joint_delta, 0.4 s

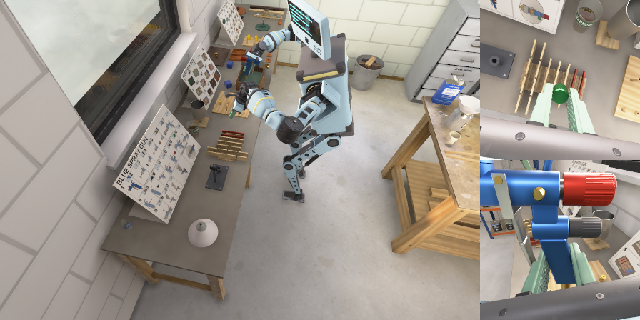R joints 105 58 -88 113 141 -24 105, 501 -91 1066, 23 93 -27, 96 -17 23, 28. L joints 148 72 -112 119 86 -78 53, 490 359 1086, 43 0 -90, 9 -99 4, 21. Torso joints 438. Base. Camera 197 1395 2079, 14 -59 -79, -97 -24 1

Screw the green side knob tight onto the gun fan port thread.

R500500501500503499502472 L500501500500500500499492 B492562491
